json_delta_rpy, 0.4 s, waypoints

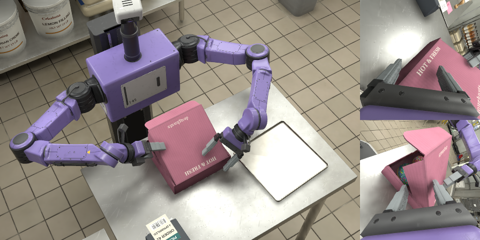R 423 -112 1017, -2 81 -59, 36 56 75, 64. L 552 64 983, 0 -74 -67, -68 -49 54, 91. Base. Camera 1240 -462 2440, -51 28 -81, 51 86 -2

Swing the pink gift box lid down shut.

{"right": {"position": {"x": -1.7, "y": -21.4, "z": 11.3}, "rotation": {"roll": 0.0, "pitch": 0.0, "yaw": -0.3}}, "left": {"position": {"x": -4.5, "y": -0.3, "z": 0.1}}}
